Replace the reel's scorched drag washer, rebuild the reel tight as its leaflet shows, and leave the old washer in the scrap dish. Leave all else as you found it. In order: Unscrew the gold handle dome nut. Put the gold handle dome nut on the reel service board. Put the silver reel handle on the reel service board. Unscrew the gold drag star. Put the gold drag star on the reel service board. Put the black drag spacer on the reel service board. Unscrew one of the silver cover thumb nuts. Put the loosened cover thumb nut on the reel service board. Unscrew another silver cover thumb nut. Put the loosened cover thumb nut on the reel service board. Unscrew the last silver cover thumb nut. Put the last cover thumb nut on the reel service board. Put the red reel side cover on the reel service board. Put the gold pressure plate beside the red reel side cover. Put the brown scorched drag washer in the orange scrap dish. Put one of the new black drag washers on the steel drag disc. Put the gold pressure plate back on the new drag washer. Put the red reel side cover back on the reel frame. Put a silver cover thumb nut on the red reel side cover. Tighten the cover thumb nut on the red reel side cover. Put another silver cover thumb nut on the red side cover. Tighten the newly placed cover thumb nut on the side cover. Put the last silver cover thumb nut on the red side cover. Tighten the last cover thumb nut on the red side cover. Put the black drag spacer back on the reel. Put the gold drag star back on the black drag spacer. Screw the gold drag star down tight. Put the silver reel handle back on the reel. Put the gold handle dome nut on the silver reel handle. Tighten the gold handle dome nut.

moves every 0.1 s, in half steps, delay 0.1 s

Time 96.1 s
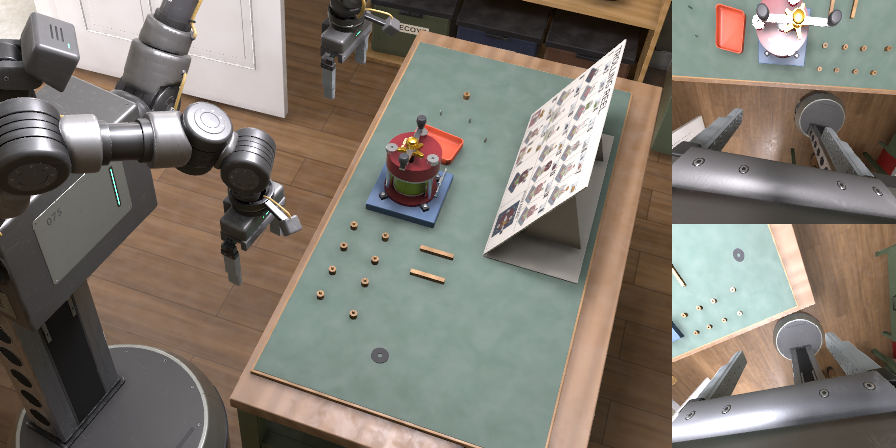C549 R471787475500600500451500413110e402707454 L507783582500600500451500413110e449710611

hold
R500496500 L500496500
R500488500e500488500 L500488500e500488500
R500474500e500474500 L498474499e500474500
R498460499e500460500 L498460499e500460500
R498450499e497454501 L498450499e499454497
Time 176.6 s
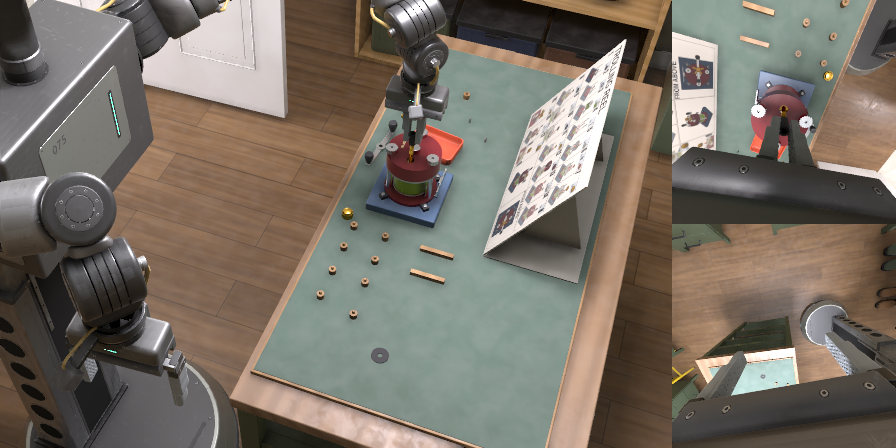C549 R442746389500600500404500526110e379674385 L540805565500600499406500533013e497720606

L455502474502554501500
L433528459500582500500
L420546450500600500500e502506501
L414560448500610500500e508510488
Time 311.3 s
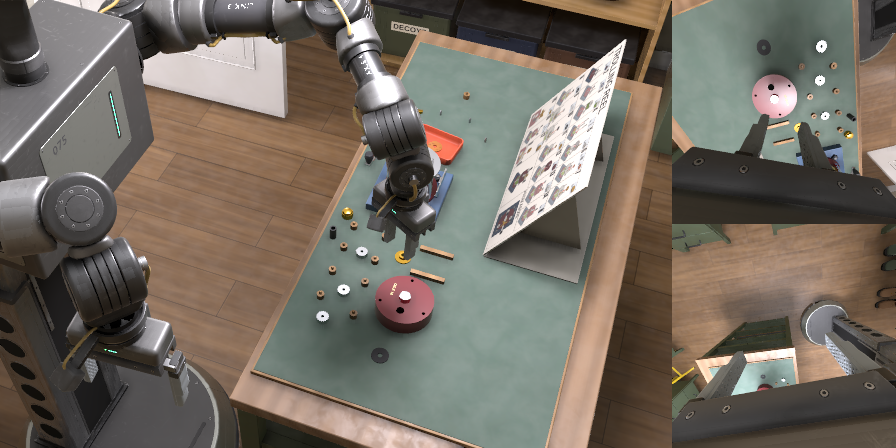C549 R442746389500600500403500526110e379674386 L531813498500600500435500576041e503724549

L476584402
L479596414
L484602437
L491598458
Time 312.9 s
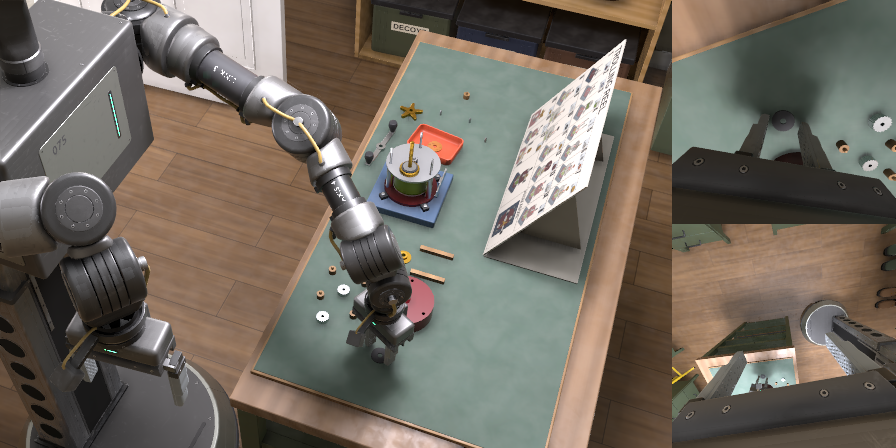C549 R442746389500600500403500526110e379674386 L525852471500600500435500576041e491756517

hold
L500502500500500500480
hold
hold
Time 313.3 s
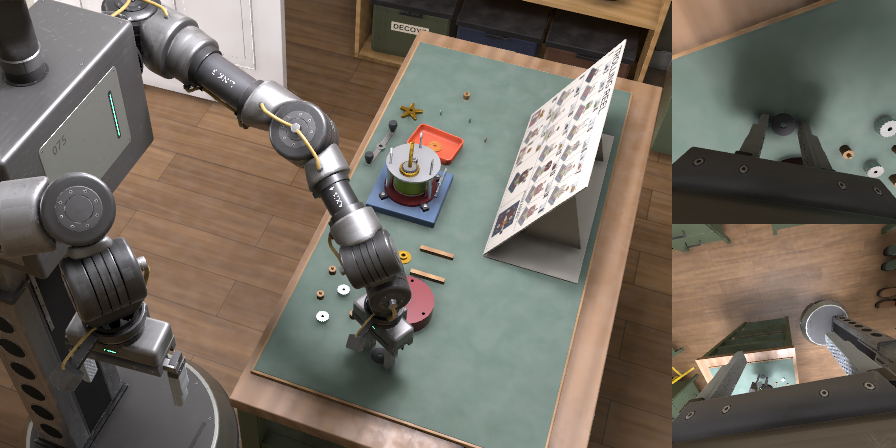C549 R442746389500600500403500526110e379674386 L525854471500600500435500576041e490758516

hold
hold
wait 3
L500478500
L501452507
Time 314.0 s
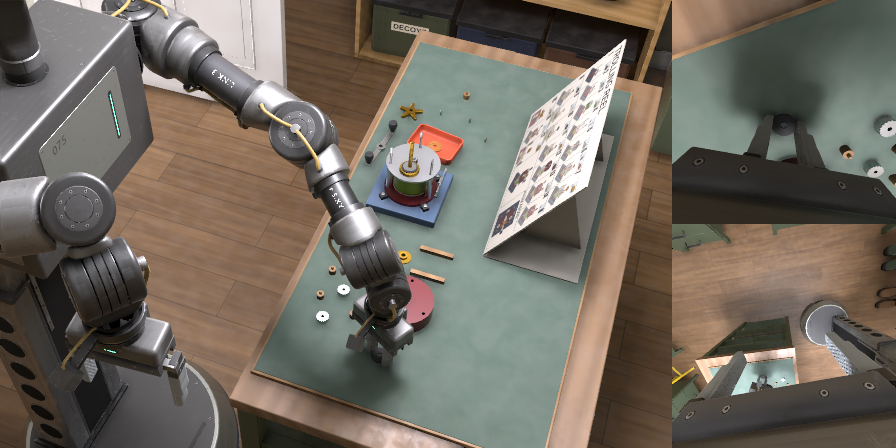C549 R442746389500600500403500526110e379674386 L525854471500600500435500576030e490758516

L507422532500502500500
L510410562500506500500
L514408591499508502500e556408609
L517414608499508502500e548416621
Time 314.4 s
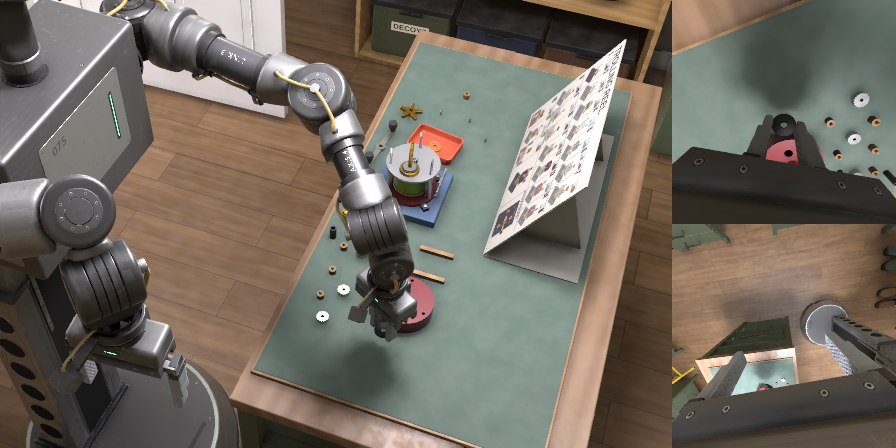C549 R442746389500600500403500526110e379674386 L526839479501600500437501577031e497747526

L518422615501508503500e537428622
L519428618502508501500e525438619
L520432620502508501500e515440621
L519436622502508501500e507446619
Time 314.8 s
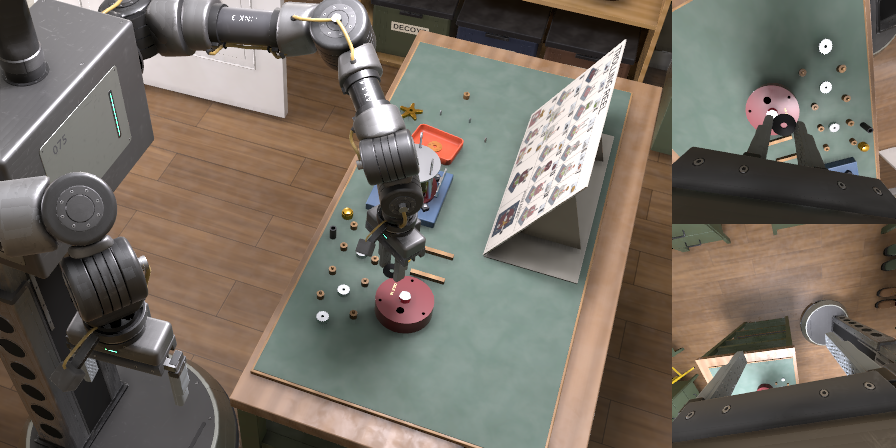C549 R442746389500600500403500526110e379674386 L531822504501600500442501581030e505729555

L520440625501508503500e499452617
L519444627501508503500e491456611
L521448628500508500500e485462608
L521452628500508500500e480468606
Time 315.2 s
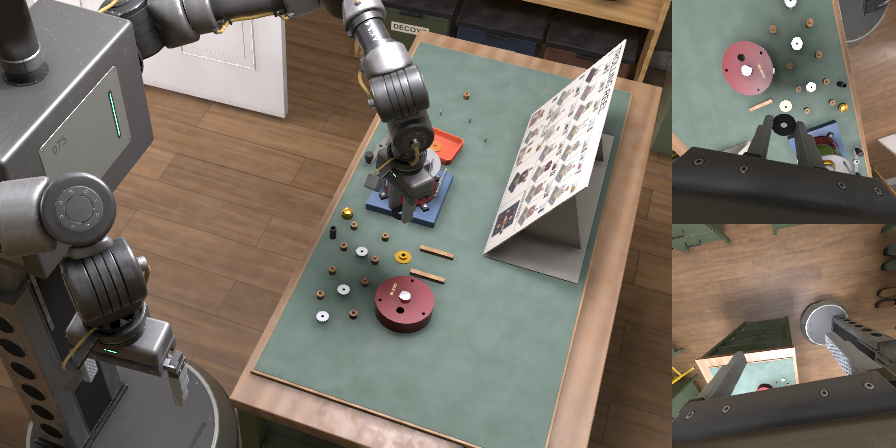C549 R442746389500600500403500526110e379674386 L534812526500600500446500584030e505722573

L521458628500508500500e475470597
L521466628502508501500e472478591
L521478623502506501500
L518494611502504501500
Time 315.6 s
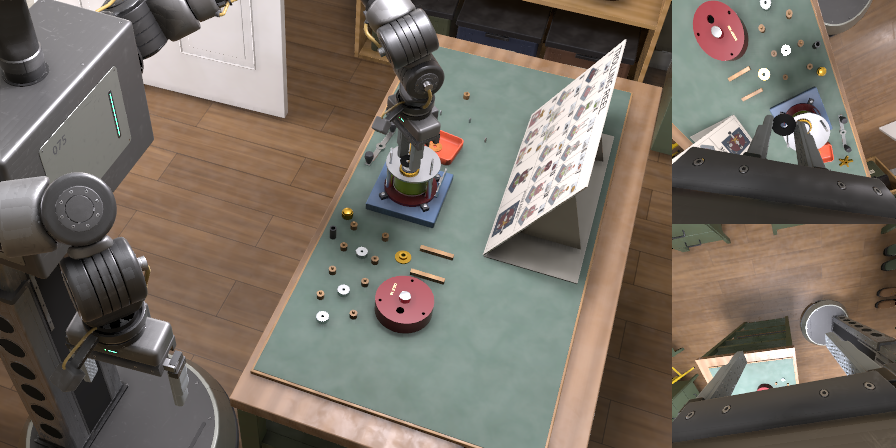C549 R442746389500600500403500526110e379674386 L538804552500600500451500587030e500716593

L512512577
L508524544
L503520517
hold
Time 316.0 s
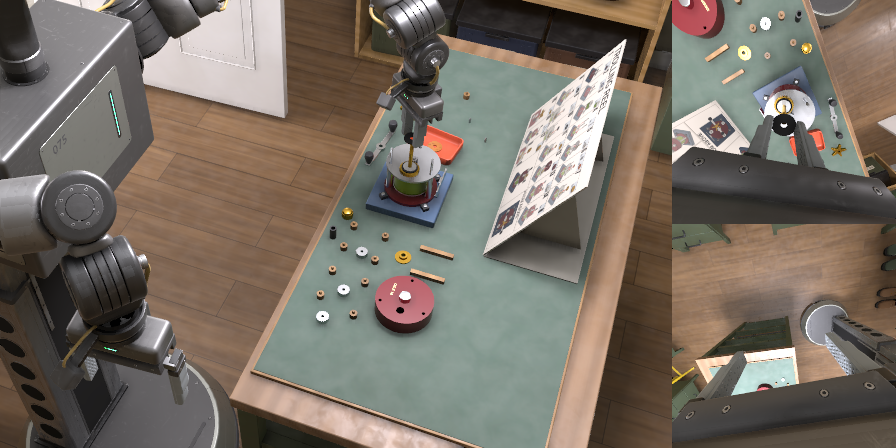C549 R442745389500600500403500526110e379674386 L540807566499600500452500587030e497718604

hold
hold
hold
hold
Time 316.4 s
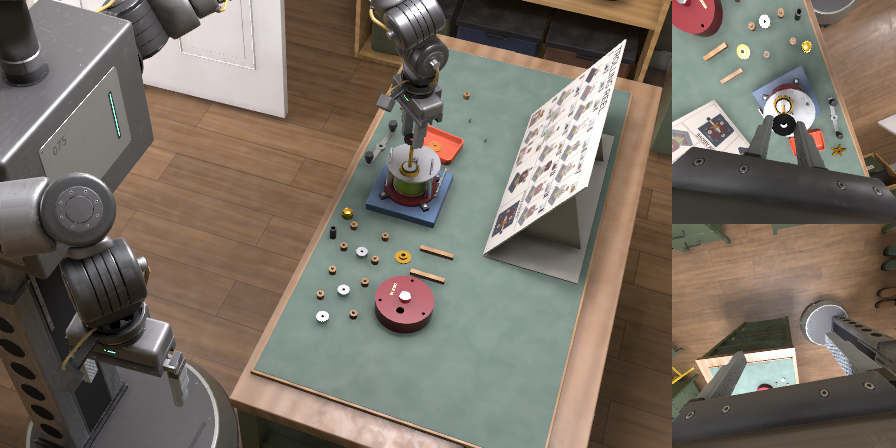C549 R442746389500600500403500526110e379674386 L540807566500600500452500587030e497718604

L501504498
L501506498
L500510500
L500510500498500499500
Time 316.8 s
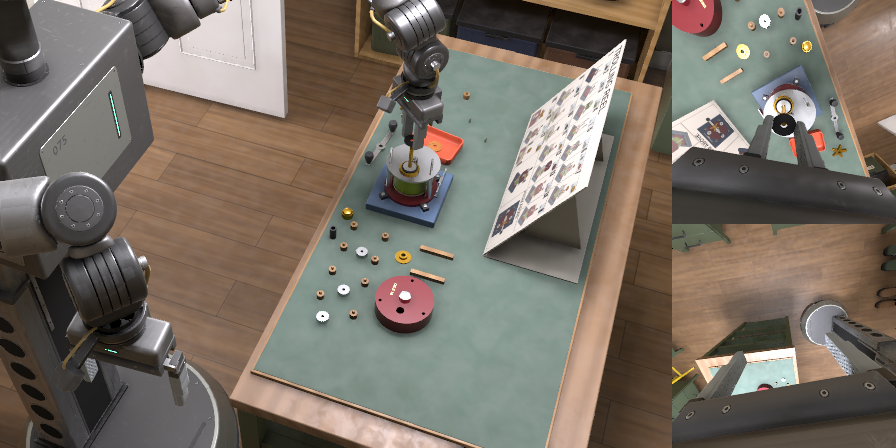C549 R442746389500600500403500526110e379674386 L540808566500600500452500587030e497719604

L500512500
L500512500
L499512502
L500512500
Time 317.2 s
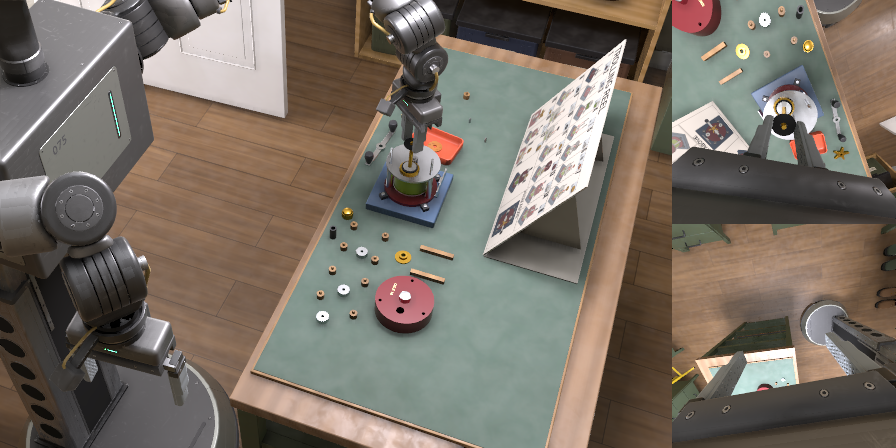C549 R442745389500600500403500526110e379674386 L540810566500600499452500587030e498720605

L500512500
L500512500
L500510500
L500510500
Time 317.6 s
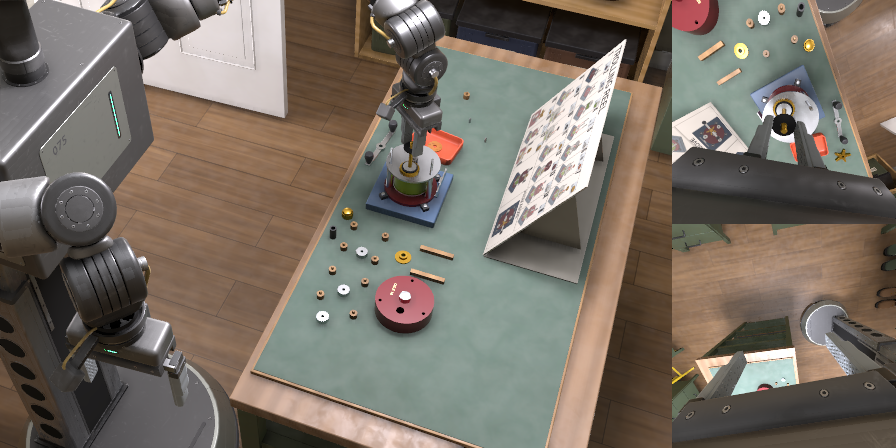C549 R442746389500600500403500526110e379674386 L540813566500600500452500587030e498722605

L500512500
L500512500
L500512500
L500512500
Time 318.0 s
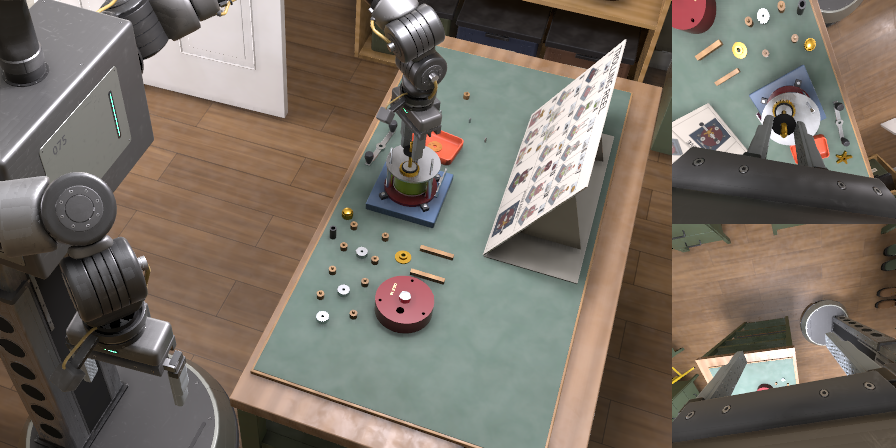C549 R442746389500600500403500526110e379674386 L541815566500600500452500587030e499723604

L500512500
L500508500
hold
hold
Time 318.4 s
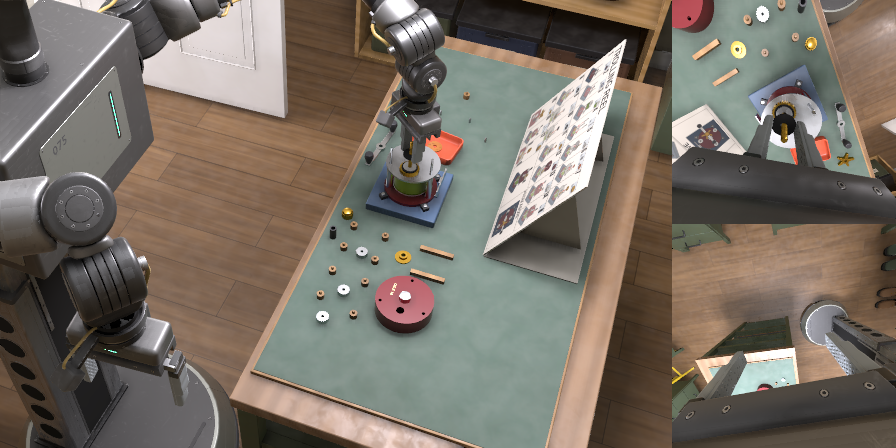C549 R442746389500600500403500526110e379674386 L541817566500600499452500587030e499724604

hold
L497514501
L499528502e505526504
L500536500
L500532500
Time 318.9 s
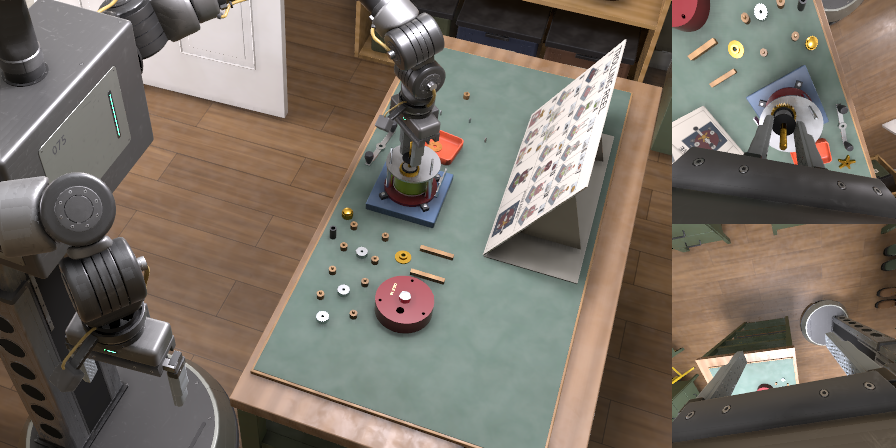C549 R442745389500600500404500526110e379674386 L540821566500600500451500587030e500728605

L500524500
L500514500
hold
L498502499501500498512
